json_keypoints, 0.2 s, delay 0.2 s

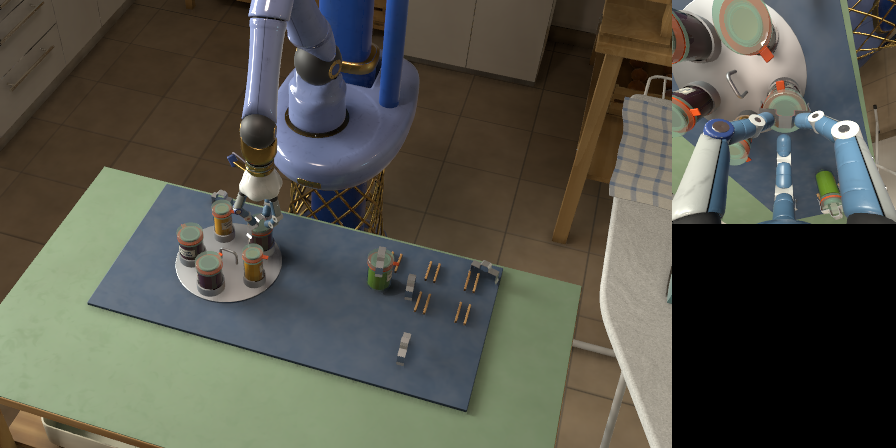R 425 -3 118, 0 0 -100, -55 83 0, 24, tips 0 -21 145, 18 13 146, -15 9 144. Base. Camera 1719 542 1537, -67 -20 -72, -31 95 3
{"arm": {"points": [425.4, -3.6, 238.1, 437.7, -21.6, 118.1, 413.2, 15.3, 118.2], "thumb": [0.0, -21.2, 145.3], "index": [17.8, 12.7, 145.8], "middle": [-15.1, 8.8, 144.1]}, "base": [0.0, 0.0, 0.000]}

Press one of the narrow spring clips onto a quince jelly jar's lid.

{"arm": {"points": [425.3, -3.7, 243.7, 442.0, -28.2, 123.7, 408.9, 21.7, 123.8], "thumb": [0.0, -28.1, 146.2], "index": [24.4, 13.9, 146.5], "middle": [-23.3, 13.7, 146.3]}, "base": [0.0, -0.1, 0.000]}
